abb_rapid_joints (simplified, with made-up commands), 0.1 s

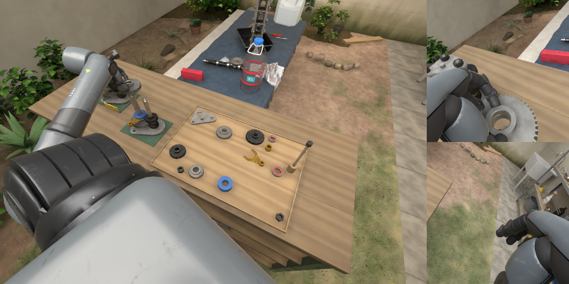R joints 5 135 -29 134 70 -17 62, 487 -378 332, 0 0 -100, 100 0 0, 96, tips 17 -13 122, 29 106 123, 6 107 125, -18 107 121. L joints -26 46 45 97 45 -65 49, 329 746 241, 35 -18 -92, -33 -94 6, 20, tips 16 -22 109, 26 -70 110, 6 -45 63, -14 -43 56. Torso joints 816. Base. Head 43 54. Camera 104 53 721, 43 40 -81, 68 -73 0
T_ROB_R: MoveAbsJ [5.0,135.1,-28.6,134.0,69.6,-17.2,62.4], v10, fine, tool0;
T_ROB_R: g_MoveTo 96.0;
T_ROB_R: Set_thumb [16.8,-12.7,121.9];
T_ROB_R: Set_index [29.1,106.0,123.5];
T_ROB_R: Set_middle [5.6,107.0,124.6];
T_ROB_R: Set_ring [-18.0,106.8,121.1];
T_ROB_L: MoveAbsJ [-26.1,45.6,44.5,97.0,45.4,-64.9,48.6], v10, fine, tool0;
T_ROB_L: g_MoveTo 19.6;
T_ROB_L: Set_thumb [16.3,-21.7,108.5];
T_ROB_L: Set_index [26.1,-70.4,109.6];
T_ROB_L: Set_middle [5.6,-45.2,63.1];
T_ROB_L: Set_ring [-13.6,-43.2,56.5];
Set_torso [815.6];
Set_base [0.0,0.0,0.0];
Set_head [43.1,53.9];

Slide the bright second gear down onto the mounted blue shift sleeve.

T_ROB_R: MoveAbsJ [5.0,135.0,-29.0,133.8,69.5,-16.9,62.3], v20, fine, tool0;
T_ROB_L: MoveAbsJ [-26.4,45.6,44.9,95.6,45.9,-63.9,47.0], v100, fine, tool0;
T_ROB_L: g_MoveTo 4.1;
T_ROB_L: Set_thumb [22.6,-47.7,96.4];
T_ROB_L: Set_index [24.2,-45.7,95.5];
T_ROB_L: Set_middle [5.6,-44.8,63.3];
T_ROB_L: Set_ring [-13.5,-43.3,56.5];
